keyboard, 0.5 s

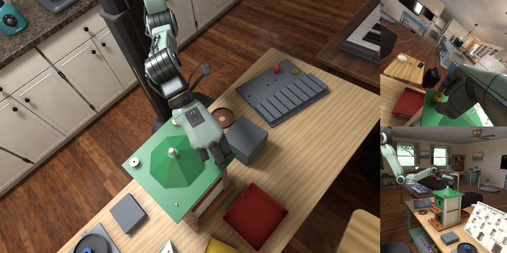R -30 566 250, 11 97 -21, 47 -24 -85, 27, tips 19 33 149, 31 79 150, 9 79 150, -14 51 67. Base. Camera 915, -15 85 51, 98 18 0

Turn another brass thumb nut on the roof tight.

> a1 k1 z10 thumb 0 -1 0 index 0 1 0 middle 0 1 0 ring 1 -2 8
